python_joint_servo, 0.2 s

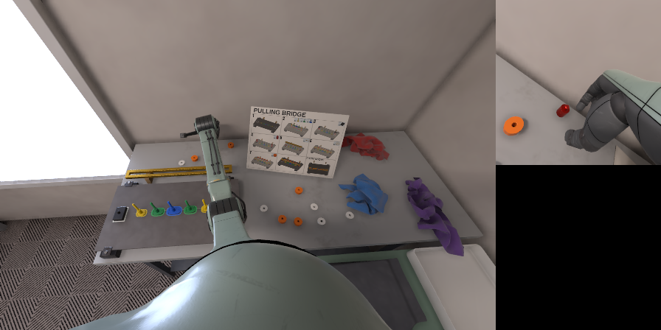R joints -25 37 69 -7 -64 10, 765 318 103, 8 3 -100, 96 27 8, 27, tips 19 24 148, 19 88 150, 8 52 90, -13 48 79. Torso joints 715. Base. Head 10 53. Camera 103 13 828, 60 10 -80, 17 -98 0
arm.servo_j([-0.440, 0.639, 1.202, -0.119, -1.120, 0.180])
arm.gripper.move(0.027)
arm.move_thumb(0.019, 0.024, 0.148)
arm.move_index(0.019, 0.088, 0.150)
arm.move_middle(0.008, 0.052, 0.090)
arm.move_ring(-0.013, 0.048, 0.079)
torso.move(0.715)
base.move(0.000, 0.000, 0.000)
head.move(0.174, 0.921)

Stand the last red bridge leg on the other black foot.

arm.servo_j([-0.460, 0.727, 1.004, -0.213, -1.002, 0.314])
arm.move_thumb(0.019, 0.025, 0.148)
arm.move_middle(0.008, 0.052, 0.089)
head.move(0.172, 0.921)
